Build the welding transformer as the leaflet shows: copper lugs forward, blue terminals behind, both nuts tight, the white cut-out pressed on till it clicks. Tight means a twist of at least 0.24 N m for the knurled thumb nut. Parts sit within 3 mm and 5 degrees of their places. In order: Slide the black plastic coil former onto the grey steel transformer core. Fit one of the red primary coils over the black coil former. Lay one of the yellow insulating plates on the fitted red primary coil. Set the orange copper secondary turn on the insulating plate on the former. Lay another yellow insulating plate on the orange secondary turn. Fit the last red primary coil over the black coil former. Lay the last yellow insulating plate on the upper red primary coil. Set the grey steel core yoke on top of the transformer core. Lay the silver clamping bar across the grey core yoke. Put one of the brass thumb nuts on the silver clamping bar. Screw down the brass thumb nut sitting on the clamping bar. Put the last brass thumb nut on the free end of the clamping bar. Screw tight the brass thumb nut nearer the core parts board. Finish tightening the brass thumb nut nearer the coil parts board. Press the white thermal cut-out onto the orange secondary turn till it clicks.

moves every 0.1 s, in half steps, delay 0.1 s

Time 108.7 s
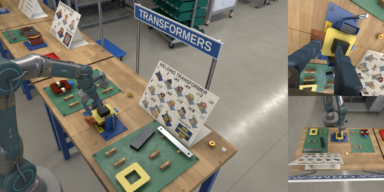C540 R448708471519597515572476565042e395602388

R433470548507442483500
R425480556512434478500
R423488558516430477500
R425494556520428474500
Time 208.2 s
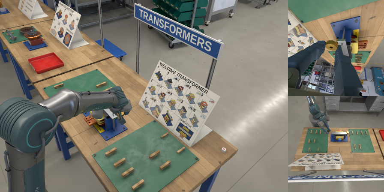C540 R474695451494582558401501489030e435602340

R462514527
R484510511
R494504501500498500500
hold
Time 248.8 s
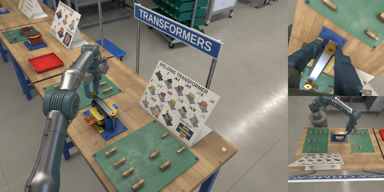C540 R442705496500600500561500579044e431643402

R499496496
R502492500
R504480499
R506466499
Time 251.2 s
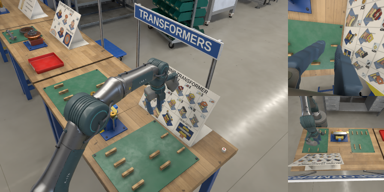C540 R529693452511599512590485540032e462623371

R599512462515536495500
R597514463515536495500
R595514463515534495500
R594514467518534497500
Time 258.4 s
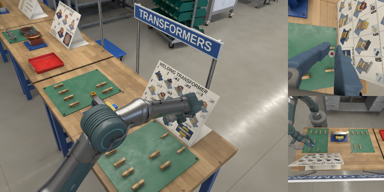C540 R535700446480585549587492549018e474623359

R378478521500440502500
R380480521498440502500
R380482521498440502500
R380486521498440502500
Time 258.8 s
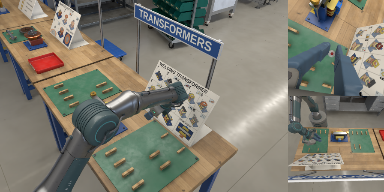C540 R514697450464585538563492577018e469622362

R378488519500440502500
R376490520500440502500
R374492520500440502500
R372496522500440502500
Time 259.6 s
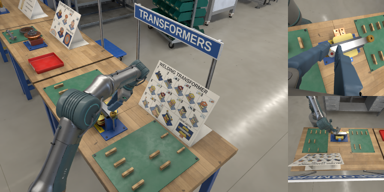C540 R463695459447585498485493599018e453624378

R383542518500452502500
R399556516500458502500
R427562511500468502500
R452560504500476500500
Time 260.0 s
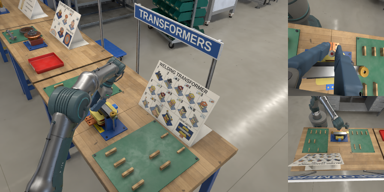C540 R439704464451585480452493588018e444630388

R478544500500484500500
R491526497
R500510498502498500500
hold
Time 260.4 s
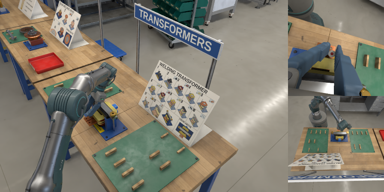C540 R432714465454584473441494581018e440634393

hold
R499496496500500500500
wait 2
R501496496
R503496495
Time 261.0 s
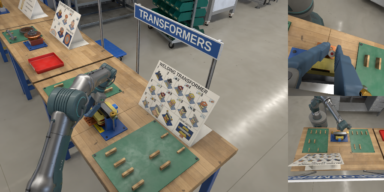C540 R432714465454585474441493581018e440634393

hold
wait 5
R502500498
R502502498
R502504498
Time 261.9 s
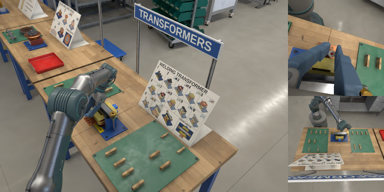C540 R433714465454585474441493581018e441634393

R500504498
R499504496
R499506496
R499506496
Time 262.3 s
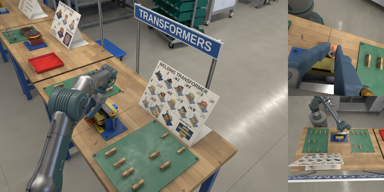C540 R433716465454585474441493581018e441635393

R500508498
R500508498
R499508496
R499504496
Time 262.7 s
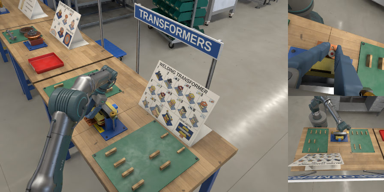C540 R433718465454585474441493581018e441635394

hold
hold
R500504498
R500508498
R500512498
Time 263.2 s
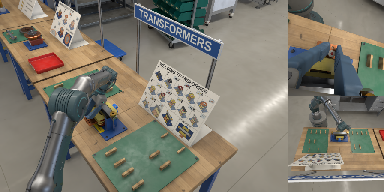C540 R433718465454585474441493581018e441635394

R499514496
R499516496
R502518498
R502518498
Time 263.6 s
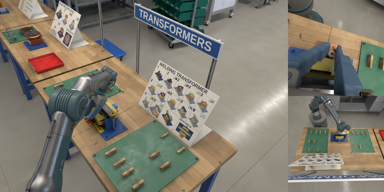C540 R433719465454585474441493581018e441635394

hold
R502512498
R502504498
R500496498
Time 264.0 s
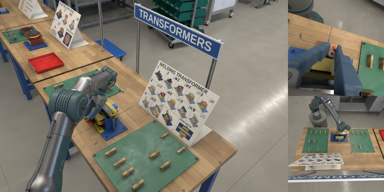C540 R433719465454585474441493581018e441636395

R499492496
R499492496
hold
hold
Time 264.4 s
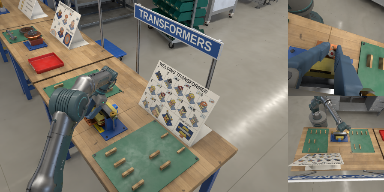C540 R433718465453584474441493581018e441635394

R499492496500500500512
hold
hold
hold
hold
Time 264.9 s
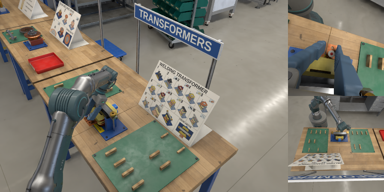C540 R433718465453584474441493581030e441635394

hold
R500498500
R496496503
R492486503500500500530
R492468499
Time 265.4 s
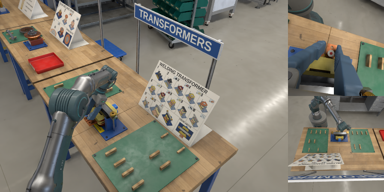C540 R433717465453584474441493581030e441635394

R488450492502500498500
R483438485505500493500
R481440483510500486500
R485448484514500477500
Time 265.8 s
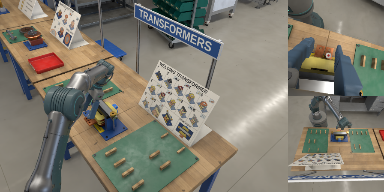C540 R430708464456586475441493581060e439631391

R490456488518500473500
R490458490521500470500
R492460491521500468500
R492460491520498466500
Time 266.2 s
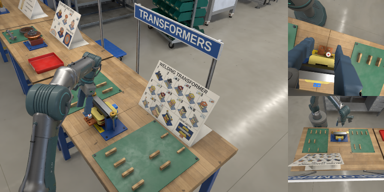C540 R428699462474596487440494580060e432620380

R493460493520498466500
R492458491523500468500
R492458491523500468500
R494458489522500466500
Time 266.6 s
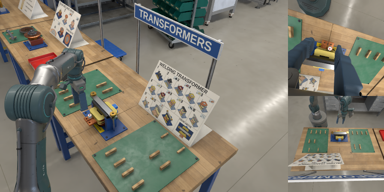C540 R426692461497600502439497579060e425612368

R492458491520500466500
R492458491521500468500
R493462493518498473500
R495470495515498479500
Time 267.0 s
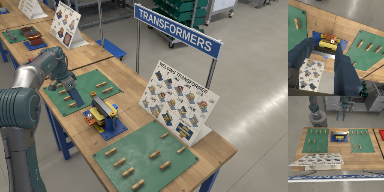C540 R425684459520597516438499579060e420607357

R497482496508500488500
R499492496503500495500
hold
hold
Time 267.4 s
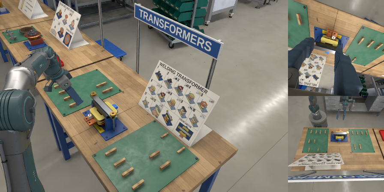C540 R424681459527594521438500578060e418605353

hold
hold
hold
hold
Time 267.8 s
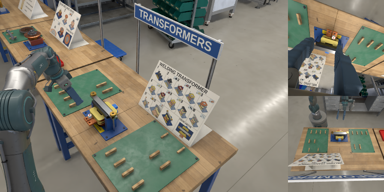C540 R424681459527594521438500578060e418605353

hold
hold
hold
hold
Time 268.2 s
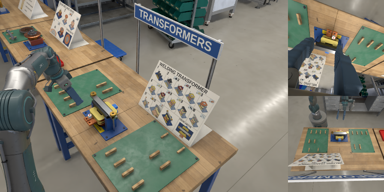C540 R424681459527594521438500578060e418605353

done
